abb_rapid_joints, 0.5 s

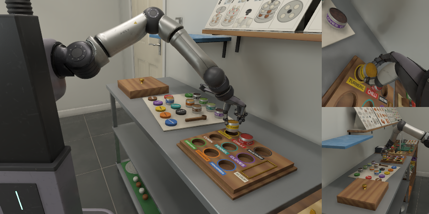R joints 142 50 -86 90 -79 30 86, 79 -696 71, -12 -3 -99, 29 -96 0, 40, tips 13 12 104, 20 65 105, 5 64 105, -9 35 48. Torso joints 708. Base. Camera -619 -427 416, 92 1 -38, 1 -100 0
MoveAbsJ [142.3,49.8,-85.9,90.4,-79.2,29.7,85.9], vmax, fine, tool0;
g_MoveTo 39.6;
Set_thumb [13.4,12.3,104.4];
Set_index [20.0,64.8,105.4];
Set_middle [5.4,64.1,105.3];
Set_ring [-8.5,35.3,48.1];
Set_torso [708.2];
Set_base [0.0,0.0,0.0];

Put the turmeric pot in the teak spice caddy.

MoveAbsJ [142.3,50.9,-85.4,90.1,-77.8,29.4,84.3], vmax, fine, tool0;
g_MoveTo 25.0;
Set_thumb [13.4,19.3,103.5];
Set_index [19.1,59.9,104.4];
Set_middle [5.4,62.1,104.4];
Set_ring [-8.5,35.2,48.3];
